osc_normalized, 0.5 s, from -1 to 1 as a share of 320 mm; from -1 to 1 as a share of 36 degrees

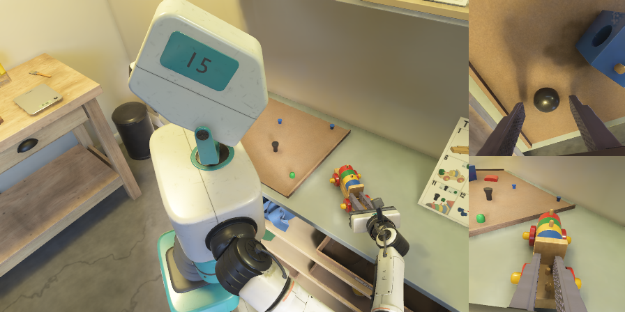R 492 -11 54, 23 88 -42, 97 -26 0, 20. L 140 634 37, -33 -9 -94, 26 -97 0, 68. Base. Camera -5 -581 987, 15 69 -70, 94 -32 -12

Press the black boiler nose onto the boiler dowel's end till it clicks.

[0.000, 0.000, 0.000, 0.000, 0.000, 0.000, 0.69, -0.006, -0.001, -0.031, 0.000, 0.000, 0.000, 0.56, 0.000, 0.000, 0.000]
